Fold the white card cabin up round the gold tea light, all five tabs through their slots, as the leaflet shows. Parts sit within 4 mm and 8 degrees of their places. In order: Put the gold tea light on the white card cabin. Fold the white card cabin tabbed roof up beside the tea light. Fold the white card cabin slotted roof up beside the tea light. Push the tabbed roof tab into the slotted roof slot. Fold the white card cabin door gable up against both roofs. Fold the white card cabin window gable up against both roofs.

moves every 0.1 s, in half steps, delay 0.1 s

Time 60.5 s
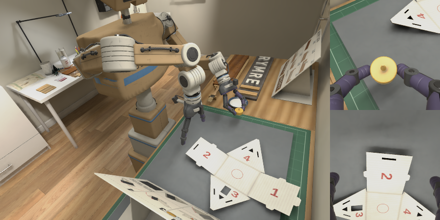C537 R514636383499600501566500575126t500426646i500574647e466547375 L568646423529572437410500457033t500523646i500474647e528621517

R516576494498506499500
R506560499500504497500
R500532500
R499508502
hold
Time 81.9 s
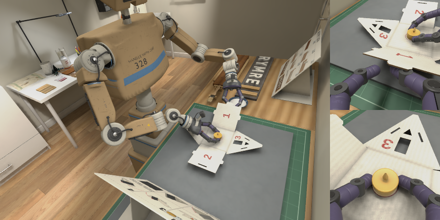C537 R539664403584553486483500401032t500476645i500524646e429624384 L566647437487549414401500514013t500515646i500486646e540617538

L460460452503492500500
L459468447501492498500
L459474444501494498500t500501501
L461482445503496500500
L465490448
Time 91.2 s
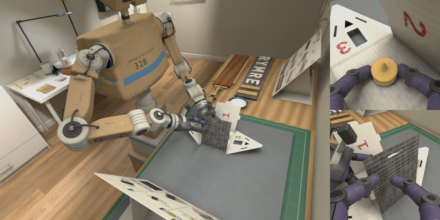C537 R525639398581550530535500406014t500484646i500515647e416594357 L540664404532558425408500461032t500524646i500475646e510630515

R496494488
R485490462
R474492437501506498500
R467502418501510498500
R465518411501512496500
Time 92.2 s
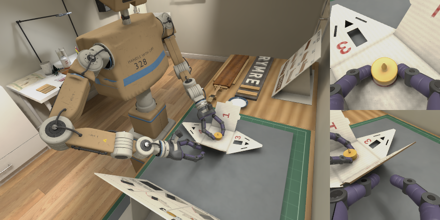C537 R514647369586546522525500403014t500484646i500515647e402591357 L540664404532559426408500461032t500524646i500475646e510630515

hold
hold
R499494504 Lt500494498i500510497
R501494506 Lt500498499i500503499
R501494506 Lt500501500i500499500
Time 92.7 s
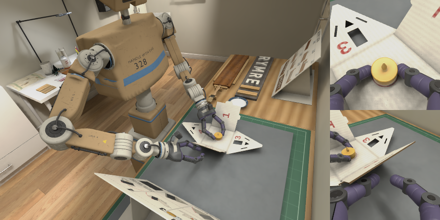C537 R514647369586546522525500403014t500484646i500515647e402591357 L540664404532559426408500461033t500524646i500475646e510630515

R501494506 Lt500503500i500497500
R502494504 Lt500505500i500495500
R500494503 L498494503t500507500i500494500
L497484508i500496500
L494472513e508500506
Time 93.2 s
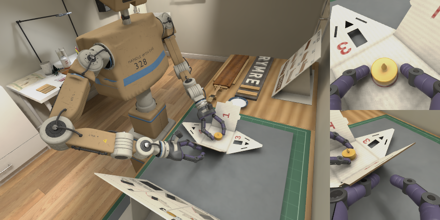C537 R515647369586546522525500403014t500484646i500515647e402591357 L540662404532559426408500461046t500532646i500469646e510630516

L486462520
L478460528500504500500
L464468541500508500500
L454480548500510500500
L452486547500510500500
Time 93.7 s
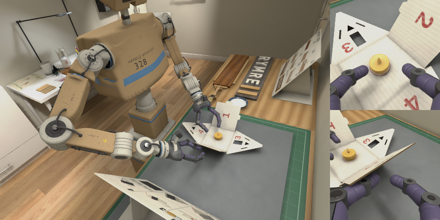C537 R514647369586546522525500403014t500484646i500515647e402591357 L532655413528559424406500465048t500533646i500468646e509633524

L459490540500508500500e496510537
L474494526500506500500
hold
hold
hold
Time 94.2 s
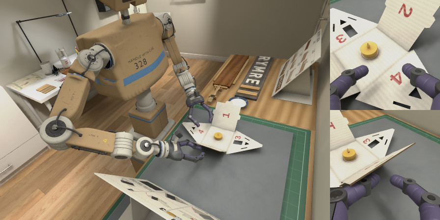C537 R515647369586546522525500403014t500484646i500515647e402591357 L527654418525559423405500469048t500533646i500468646e508634529

L492490529498506499500t500489500i500511500
L487482557496514499500
L492478580496522499500t500488500i500512500
L508478589494526498500t500498500i500501500e518498574
L535486586494524498500t500494498i500510497e555482571
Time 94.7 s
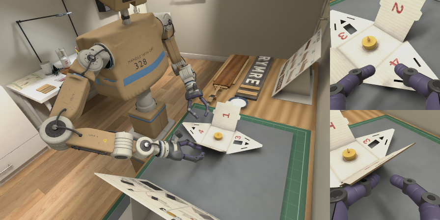C537 R514647369586546522525500403014t500484646i500515647e402591357 L526650432515556418402501482024t500520646i500480646e508636543

L561490580494522501500t500496500i500504500
L579492566496520502500
L585494556496516502500t500500501i500499501
L588494543497514500500t500492497i500512495
L587492530497514500500t500500501i500501500
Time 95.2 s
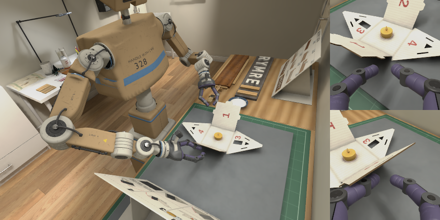C537 R515647369586546522525500403014t500484646i500515647e402591357 L545648448502552415400500498013t500515645i500486645e526627557

L576494500t500495498i500508497
L561496472499504502500t500503501i500495502
L541496460500502500500t500502501i500496502
R499496504 L525494461
R502490511499498502500 L506486467
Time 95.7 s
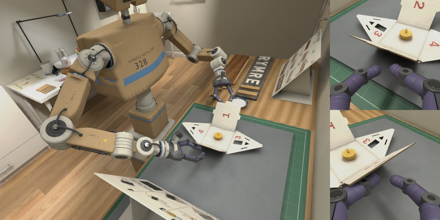C537 R515647369586546522525500403014t500484646i500515647e402591357 L560647442497552414400500503013t500515646i500485646e535621548

R509484519499494504500 L490476473
R516476529499488504500 L478470469498502499500
R522472538499484502500e532492493 L473468461
R528472544499484502500 L471474455
R531476546499484504500 L467478450500502500500
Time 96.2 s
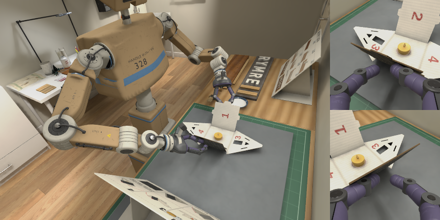C537 R519642377582549530534500406014t500484646i500515647e408590356 L554641432496551414400500504014t500516646i500485646e536621540

R530482548499484504500 L467484450
R530486548498486503500 L467492450503502500500
R528492547498488503500 L469498454
R526498546498490503500 L470504456503502500500
R525502540499492502500 L473508461
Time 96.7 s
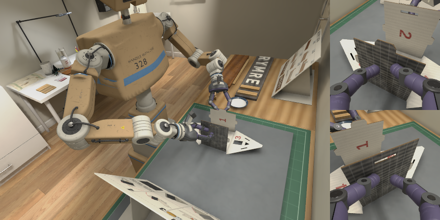C537 R527640389576552539545500411014t500484646i500515647e419591356 L546640418495553415400500506014t500516646i500485646e534620527

R522504535499492502500 L477510467
R515504528499494502500 L482510477
R509504521499496502500 L486506485
L493502495
R501498506 L497498500
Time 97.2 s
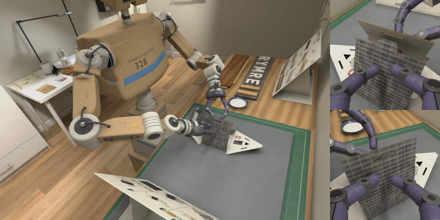C537 R531641395574553542550500413014t500484646i500515647e425593357 L542643412495553415400500506014t500515646i500485646e532621523

hold
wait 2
R501496506 L499500502500502500500
R501498508500498500500 L497502500
R503498510 L496500502499502502500
R503500510 L496498502
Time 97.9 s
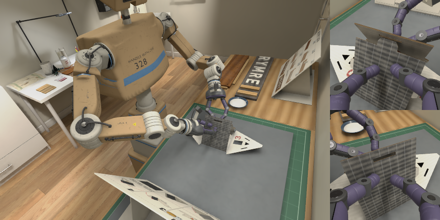C537 R532642396573553543550500414014t500484646i500515647e426593358 L542643411493553415400500507014t500515646i500485646e532621522

L497498500
L496500499
hold
L497500500
R501498506 L499498502
R503500510 L502496504
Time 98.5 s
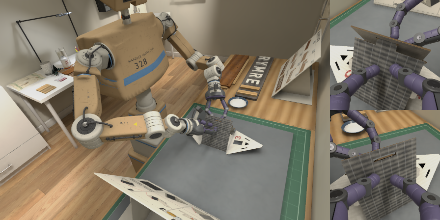C537 R532642396573553543550500414013t500485646i500515647e426594358 L541644411493553415400499508013t500514646i500485646e532621522

R506502512 L503496507t500502501
R507504515 L501496506t500502501
R505502511 Lt500502501
hold
Rt500497501 L499498502t500503501
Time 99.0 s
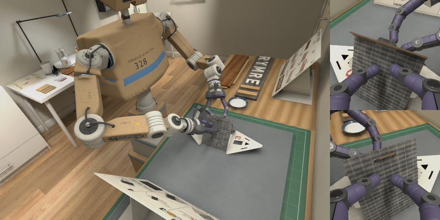C537 R533643398573553543550500414012t500486645i500515647e428595359 L542643412493553415400499508012t500514646i500485646e532621522

R500498503 L500498503
R499496502 Lt500504501
Rt500497501
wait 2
R490482493498506499500t500484501i500512500 L504492515
R482468484500514497500t500473500i500524500 L513486526
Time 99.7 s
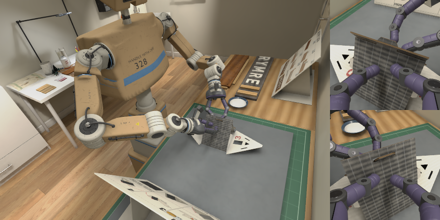C537 R533642397574553542549500413020t500480646i500517647e426594358 L542643413493553415400499508015t500517646i500485646e532621523

R480460493501524498500t500472499i500527500e466486488 L522484535498498499500t500500501
R487460508501532498500t500485499 L526490536t500498499
R493460517500536497500 L535498540497498500500t500498499
R495466521500536497500 L540504541496496499500
R499474522500536497500 L543512540496494499500
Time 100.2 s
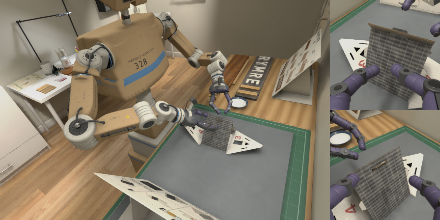C537 R530632398584551519523500403072t500455646i500543647e421593357 L551642422495551414400500506014t500516646i500485646e535621531

R501482523501536498500 L543514540496494499500
R504488525501536498500 L545514540496494499500
R509492526500536497500e542552537 L545516540494494501500
R510496527498536499500e545562547 L544516541494494501500
R510502527500538500500e555544544 L543516540496496499500
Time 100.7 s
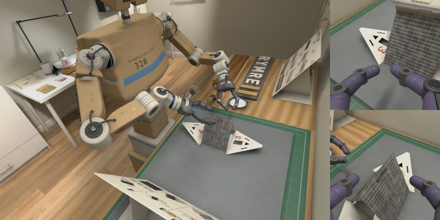C537 R532630403586550492490500400072t500455646i500544647e430604364 L563646432500547412400500500014t500516646i500485646e535622540

R512510528500538500500e580494525 L543514540496496499500
R512524521499536504500e603452514 L544514538496494499500
R511544505498530506500e590452518 L544514538496494499500
R516558499499522504500e561488528 L542514537496494499500
R510566497501512506500e524524532 L534512532496494499500
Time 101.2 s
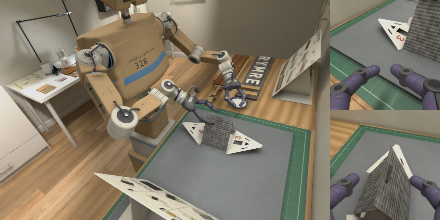C537 R536639406579553468463500407072t500455646i500544647e451599370 L575651442504544410400500496014t500516646i500485646e537621546

R508560496502506504500e505536528 L529508528
R506546495e492538521 L522506521497498500500
R503538495500502500500e489536519 L516506516497498500500
R501520498 L509500509
R497504500500500500500
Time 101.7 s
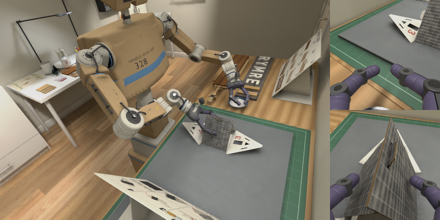C537 R538651405577554466459500409072t500455646i500544647e451606376 L581653447506542409400500493014t500516646i500485646e537620548

L497496500
hold
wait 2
R496498499 L497498498
R494498498 L495496497
hold
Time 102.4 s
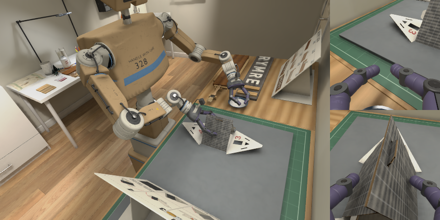C537 R538651404577555466460500408072t500455646i500544647e451606375 L581653447506542409400500493014t500516646i500485646e537620548

hold
hold
Rt500512500i500488500
hold
Rt500512500i500488500
Rt500501500i500498500
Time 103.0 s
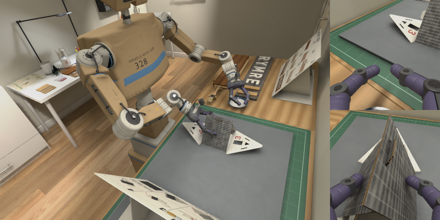C537 R538651404577555466460500408057t500463646i500537647e451606375 L581653446506542409400500493014t500516646i500485646e537620548

Rt500504499i500493498
Rt500506499i500489498
R496498502500496500500 L497498500
R496496502500490500500t500508499i500489498
R496496499500480500500e443532491 L497498498500502500500
R495494497501468498500 L498498496
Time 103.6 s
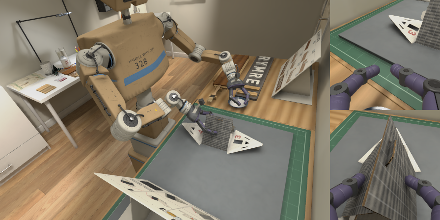C537 R538650405579555472467500406055t500464646i500535646e445609374 L581653446505542409400500494014t500516646i500485646e538620548

R493494495500462497500 L498498496501502498500
R495494497498460499500e441506480 L497498498501502498500
R497496498500460500500t500507499i500489499 L498498499500502500500
R497496498502460501500 L498498499500504500500
R498496496502458501500 L498500499
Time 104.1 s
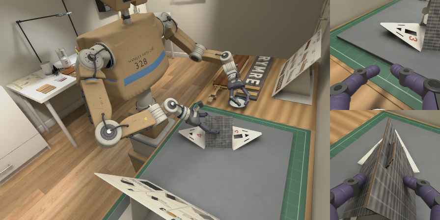C537 R537650405584554501502499400051t500466646i500533646e431609368 L581654446504542409400500496014t500516646i500485646e539618547

R498496496500460500500t500508499 L498498499500502500500
R498496496500460500500 L498498499500502500500
R500496500502460501500
R501494498502460501500 L498498499500502500500
R502494497500460500500i500489498 L498498499500504500500
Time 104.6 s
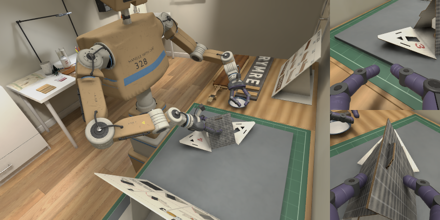C537 R537649404578555531537500407050t500467646i500533647e431602363 L581654445502542409400500498014t500516646i500485646e540618545

R504494498500460500500 L498498499
R503496502500464500500 L498498499500502500500
R502496501500470500500 L496500499
R500496500500478500500 L496498499500502500500
R499496502500486500500 L497498500
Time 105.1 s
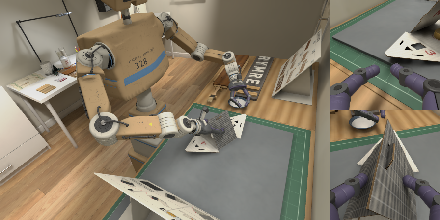C537 R538649404565555552563500422049t500467646i500533647e438597362 L581655444500542409400500500014t500516646i500485646e541617544

hold
R499496502500498500500
R499496502
L497496500
L497504498501498498500
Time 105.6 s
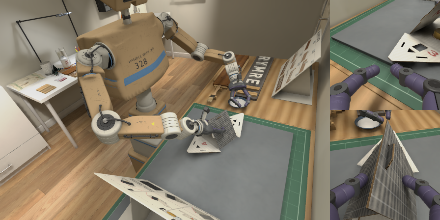C537 R538649405564555554565500424048t500467646i500532647e439596363 L581655444499542409400500500014t500516646i500485646e541617544

Rt500508498i500489498 L497518490501494498500
L494528484500492500500
L496532482500490500500
L497526480500490500500
L498518479
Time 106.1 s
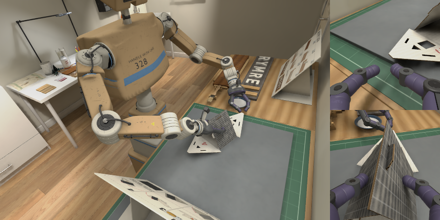C537 R538649405564555554565500424048t500468646i500532647e439596363 L581662440506542410400500494014t500516646i500485646e538620540

L499512474500496500500
L500506476
L498492482
L497476490500502500500
L495462494503506500500
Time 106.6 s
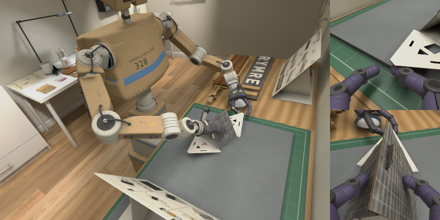C537 R538649404564555554565500424048t500468646i500532647e439596363 L581662434507542410400500493014t500516646i500485646e538619535

L490456493503510500500
L485454490503514500500
L479450485503516500500
L473448479504516501500
L464450472506518499500
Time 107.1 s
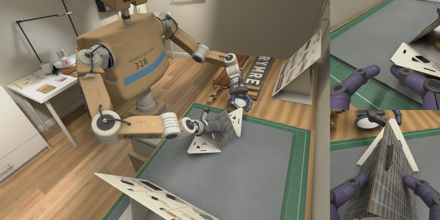C537 R538649404564554554565500424048t500468646i500532647e439596362 L577651430496545411400500505014t500516646i500485646e542614533

L459456468507516500500
L455466466507514500500e516472467
L455472466506514499500t500500501
L459480471504512501500
L463486476504510501500
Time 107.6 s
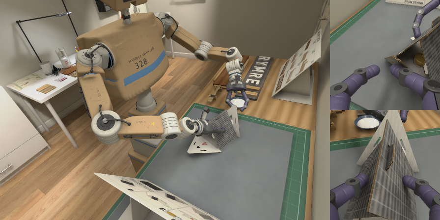C537 R538649404564554554565500424048t500468646i500532647e439596363 L566643422485550415402500518013t500515646i500485646e545609526

L469492481503506500500
L474496484503504500500
L479496488503504500500t500501500
L484496491
L487498494501502498500
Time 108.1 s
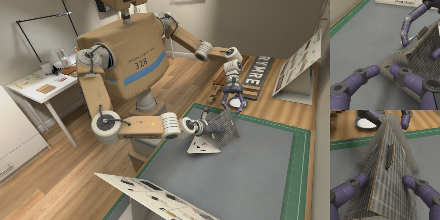C537 R538649404564555554565500424047t500468646i500532647e439596363 L560642417481553417402500522013t500515646i500485646e545608521

L490498497
L490498497500502500500t500502500
L490498497t500503501
hold
Lt500505502
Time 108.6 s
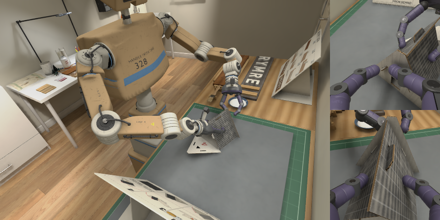C537 R538649404564555554565500424047t500468646i500532647e439596362 L558642416480553418403500523011t500513645i500485646e544608521

L499498502
Lt500506502
hold
Lt500506502
hold
L496498502
Rt500503499i500494499 L503494507t500497501i500504500
Rt500501500i500500501 L516486516
R496490499t500498500i500502500 L513472524500492500500t500495500i500505500
